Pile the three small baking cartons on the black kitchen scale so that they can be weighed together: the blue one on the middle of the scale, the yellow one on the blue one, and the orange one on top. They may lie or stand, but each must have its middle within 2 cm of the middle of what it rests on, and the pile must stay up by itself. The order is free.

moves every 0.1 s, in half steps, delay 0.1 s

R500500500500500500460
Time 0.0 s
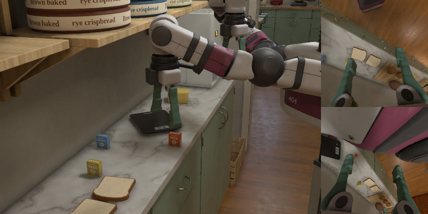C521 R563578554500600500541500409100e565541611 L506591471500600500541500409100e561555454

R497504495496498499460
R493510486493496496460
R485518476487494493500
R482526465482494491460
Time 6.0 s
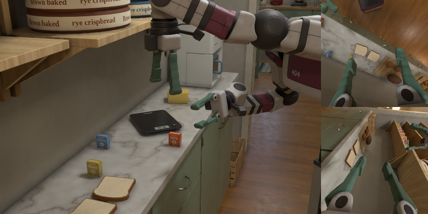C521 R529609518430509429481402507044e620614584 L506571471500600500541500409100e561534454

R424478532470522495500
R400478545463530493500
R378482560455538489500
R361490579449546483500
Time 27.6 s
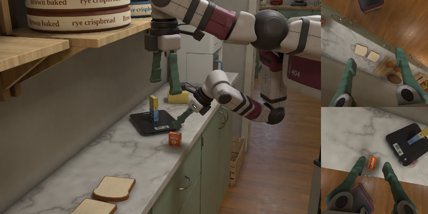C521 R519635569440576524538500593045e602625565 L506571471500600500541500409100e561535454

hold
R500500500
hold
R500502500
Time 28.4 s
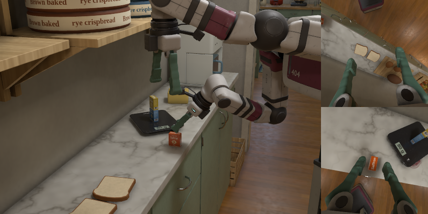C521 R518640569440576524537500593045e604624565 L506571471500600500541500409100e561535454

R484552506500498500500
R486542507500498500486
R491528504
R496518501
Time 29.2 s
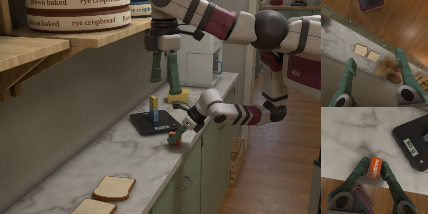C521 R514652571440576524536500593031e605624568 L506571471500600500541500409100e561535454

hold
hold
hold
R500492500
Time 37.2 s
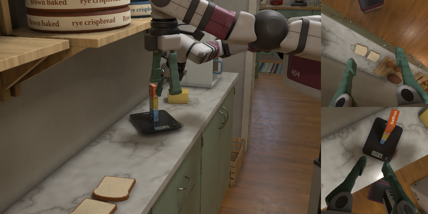C521 R508614592472588537587508548042e566575616 L506571471500600500541500409100e561535454

done
